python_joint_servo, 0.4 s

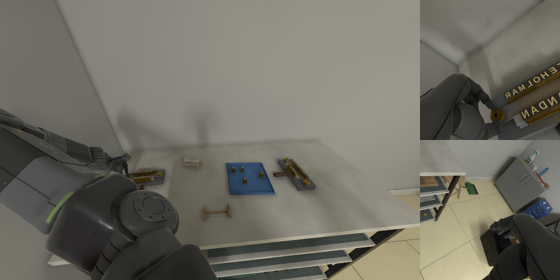R joints 18 79 29 128 -93 103 -147, 318 -388 312, 1 0 -100, 100 0 1, 96, tips 15 -12 123, 21 106 124, 4 106 125, -13 107 122, -28 104 102. L joints 52 136 -115 99 -126 4 -105, -28 731 53, 0 0 -100, -39 -92 0, 12, tips 16 -29 125, 15 -66 125, 7 -45 63, -10 -41 56, -22 -42 51. Torso joints 313. Base. Head 56 32. Camera 52 74 575, 47 70 -54, 82 -57 -2
right.servo_j([0.320, 1.373, 0.508, 2.233, -1.629, 1.798, -2.572])
right.gripper.move(0.096)
right.move_thumb(0.015, -0.012, 0.123)
right.move_index(0.021, 0.106, 0.124)
right.move_middle(0.004, 0.106, 0.125)
right.move_ring(-0.013, 0.107, 0.122)
right.move_little(-0.028, 0.104, 0.102)
left.servo_j([0.906, 2.380, -2.006, 1.729, -2.205, 0.069, -1.835])
left.gripper.move(0.012)
left.move_thumb(0.016, -0.029, 0.125)
left.move_index(0.015, -0.066, 0.125)
left.move_middle(0.007, -0.045, 0.063)
left.move_ring(-0.010, -0.041, 0.056)
left.move_little(-0.022, -0.042, 0.051)
torso.move(0.313)
base.move(0.000, 0.000, 0.000)
head.move(0.969, 0.561)

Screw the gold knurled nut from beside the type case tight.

right.servo_j([0.317, 1.371, 0.504, 2.233, -1.634, 1.794, -2.573])
left.servo_j([1.143, 2.350, -1.871, 1.829, -2.207, 0.904, -1.299])
left.gripper.move(0.017)
left.move_thumb(0.016, -0.025, 0.125)
left.move_index(0.015, -0.069, 0.125)
left.move_middle(0.007, -0.045, 0.069)
left.move_ring(-0.010, -0.040, 0.061)
left.move_little(-0.021, -0.040, 0.055)
torso.move(0.315)
